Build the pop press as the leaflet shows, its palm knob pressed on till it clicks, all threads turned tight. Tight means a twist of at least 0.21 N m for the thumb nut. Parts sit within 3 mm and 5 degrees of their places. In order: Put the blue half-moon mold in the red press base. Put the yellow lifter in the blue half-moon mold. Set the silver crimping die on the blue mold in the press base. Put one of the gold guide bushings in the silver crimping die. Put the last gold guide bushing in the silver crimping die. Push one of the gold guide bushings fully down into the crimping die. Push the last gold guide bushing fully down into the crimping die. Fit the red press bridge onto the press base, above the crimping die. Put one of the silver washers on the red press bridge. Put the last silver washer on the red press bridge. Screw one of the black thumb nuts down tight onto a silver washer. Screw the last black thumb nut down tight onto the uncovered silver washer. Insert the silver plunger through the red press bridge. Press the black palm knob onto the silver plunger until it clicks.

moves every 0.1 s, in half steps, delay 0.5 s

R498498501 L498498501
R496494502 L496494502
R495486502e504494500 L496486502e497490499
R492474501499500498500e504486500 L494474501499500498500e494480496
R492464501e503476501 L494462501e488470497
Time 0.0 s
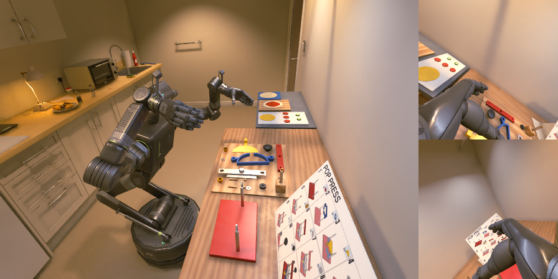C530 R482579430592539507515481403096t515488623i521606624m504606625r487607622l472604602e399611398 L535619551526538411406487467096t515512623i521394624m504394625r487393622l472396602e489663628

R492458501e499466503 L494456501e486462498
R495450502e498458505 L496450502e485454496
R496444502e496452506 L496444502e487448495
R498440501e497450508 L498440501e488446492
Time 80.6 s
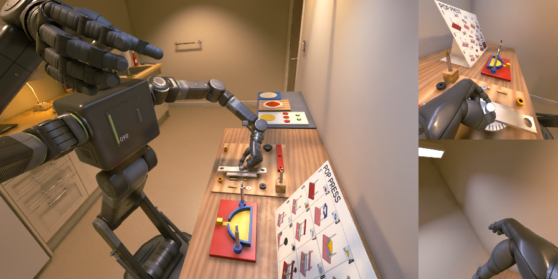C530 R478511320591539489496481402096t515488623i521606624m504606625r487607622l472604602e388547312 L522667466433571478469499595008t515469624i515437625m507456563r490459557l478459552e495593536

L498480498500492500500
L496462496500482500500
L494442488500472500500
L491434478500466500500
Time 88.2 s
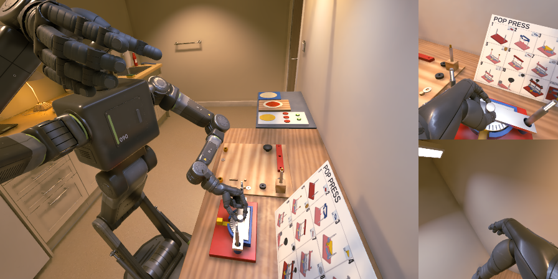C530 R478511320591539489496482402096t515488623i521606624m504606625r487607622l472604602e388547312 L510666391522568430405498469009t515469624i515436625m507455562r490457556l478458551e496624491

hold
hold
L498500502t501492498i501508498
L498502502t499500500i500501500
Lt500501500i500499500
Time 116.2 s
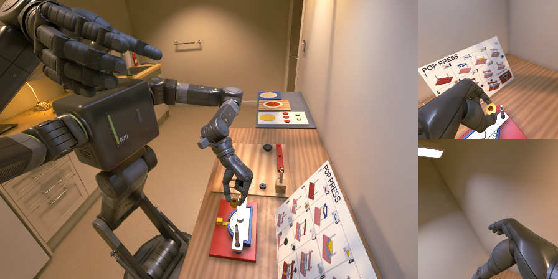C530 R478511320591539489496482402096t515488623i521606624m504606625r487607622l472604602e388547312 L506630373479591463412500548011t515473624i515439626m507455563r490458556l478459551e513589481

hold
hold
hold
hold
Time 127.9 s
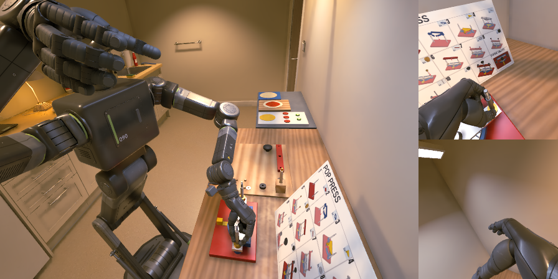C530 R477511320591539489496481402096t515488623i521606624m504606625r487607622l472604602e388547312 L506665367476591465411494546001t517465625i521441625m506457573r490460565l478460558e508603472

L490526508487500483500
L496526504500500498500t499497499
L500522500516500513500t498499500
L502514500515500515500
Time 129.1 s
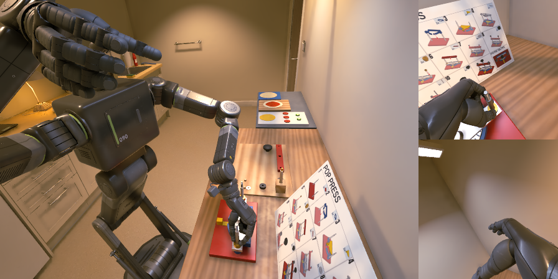C530 R477512319591539489496482402096t515488623i521606624m504606625r487607622l472604602e388547312 L506665367473591469412490546002t517465625i522440625m506457573r490460565l478460558e508601471

Lt500499500
L500496502t500501500
L500488502i500499500
L500474502t500502500i500498500
L498472502t500503500i500497500
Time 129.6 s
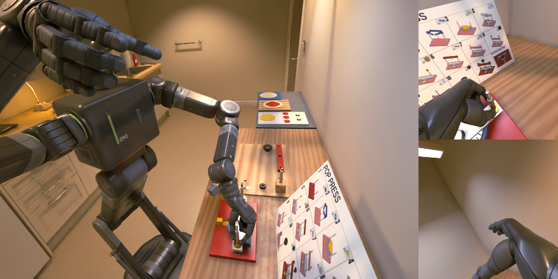C530 R477511320591539489496482402096t515488623i521606624m504606625r487607622l472604602e388547312 L506664368473591469411490545001t516464625i522440625m506457573r490460565l478460558e509600471

Lt500505499i500496500
L500494504t500510499i498491500r500500501l500500501
Li497493500
Lt499506500i496496500m500500501r500500501l501500501
L500494504t499502500i496500500l501501501e504490500
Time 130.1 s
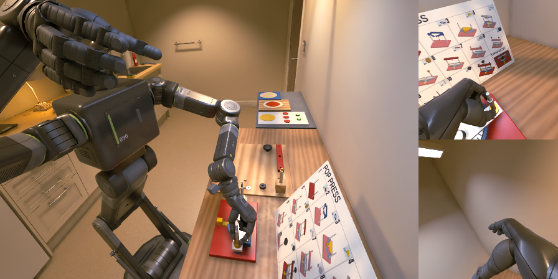C530 R477511320591539489496482402096t515488623i521606624m504606625r487607622l472604602e388547312 L506662368473591469411490545003t516465625i522439625m506457573r490460565l478460558e509599471

L501476516500498498500
L505456534498498498500
L510442562496496496500i499500500
L515442589496496496500
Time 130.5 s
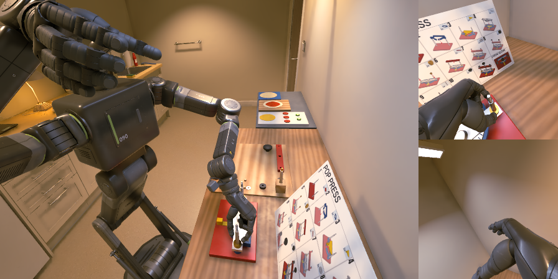C530 R477511320591539489496482402096t515488623i521606624m504606625r487607622l472604602e388547312 L506660368473591469411490545015t516474624i520431625m506457573r490460565l478460558e509598472

L520450609496494496500e512468611
L522458615494494496500e501472616
L521468619494494496500e491474622
L519476617496496496500e481478621
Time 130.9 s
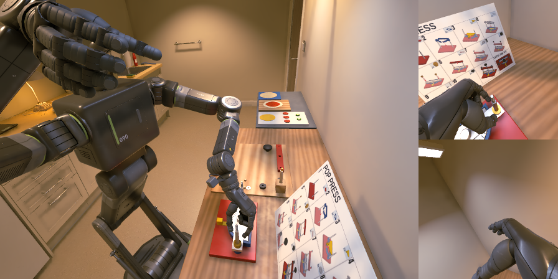C530 R477511319591539489496482402096t515488623i521606624m504606625r487607622l472604602e388547312 L507656370475591469411491545018t515476624i516430625m506457574r490460566l479461559e511596474

L520488611498496496500e473482615
L516500599496496496500e468488599
L509522566
L505544538498498498500
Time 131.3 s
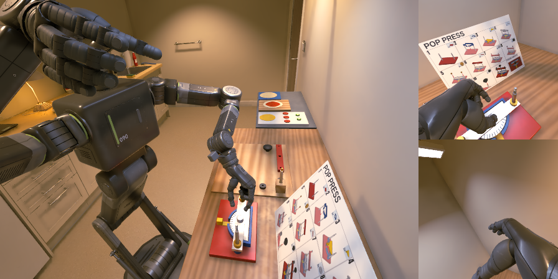C530 R478511320591539489496482402096t515488623i521606624m504606625r487607622l472604602e388547312 L511646389479591465409495541018t515476624i516430625m506457574r490460566l479461559e513590494

L502558512
L500564504
L500560500
L498548500
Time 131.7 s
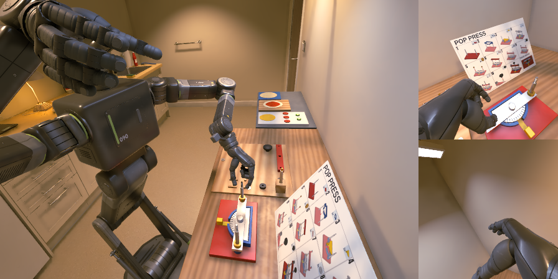C530 R478511320591539489496482402096t515488623i521606624m504606625r487607622l472604602e388547312 L515643411483591461408499538018t515476624i516430625m506457574r490460566l479461559e508587517

L498526502
L498508502
hold
hold
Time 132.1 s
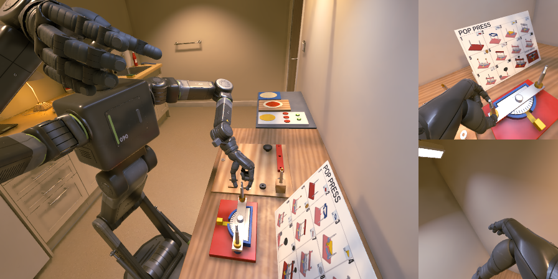C530 R478511320591539489496482402096t515488623i521606624m504606625r487607622l472604602e388547312 L516654416484591461407500538018t515476624i516430625m506457574r490460566l479461559e505591521

hold
hold
L498498498
hold
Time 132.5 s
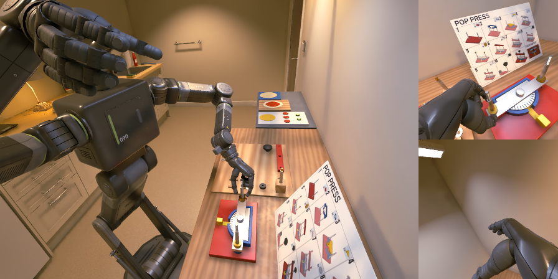C530 R478511320591539489496482402096t515488623i521606624m504606625r487607622l472604602e388547312 L515661416484591461407500538018t515476624i516430625m506457574r490460566l479461559e505595520

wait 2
Lt500494501i502503501
hold
Lt500493500i502504500
Lt501493500i502506500
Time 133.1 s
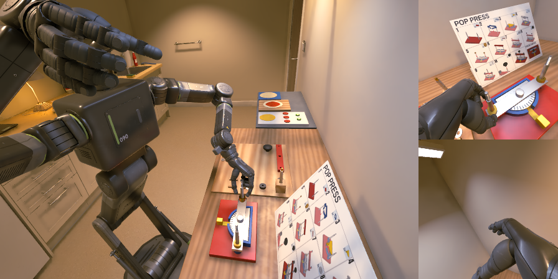C530 R478511320591539489496482402096t515488623i521606624m504606625r487607622l472604602e388547312 L515661415484591461407500538018t515476624i516430625m506457574r490460566l479461559e505595520

Li502506499
Li502506499
hold
Li502502500
Li501503500
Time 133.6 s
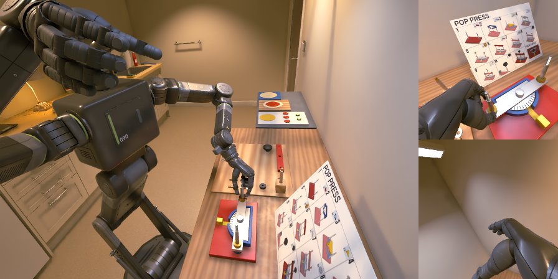C530 R478511320591539489496482402096t515488623i521606624m504606625r487607622l472604602e388547312 L515661415484591461407500538009t515470625i518434626m506457574r490460566l479461559e505595520

Li501504499
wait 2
L502504504504500506500
L506508506508500512500i499502499
L506510506508500510500i498501499e508484490
L502512504
